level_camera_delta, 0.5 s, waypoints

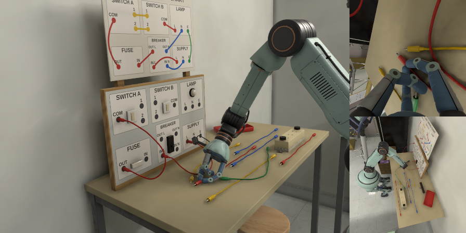R 70 416 864, -53 71 -47, 52 71 48, 13, tips 0 28 99, 8 -1 142, -7 -1 141. Base. Camera 425, -1 21 98, 100 6 0

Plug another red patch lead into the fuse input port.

R499483500505506501497t500500500i487500494m514499493
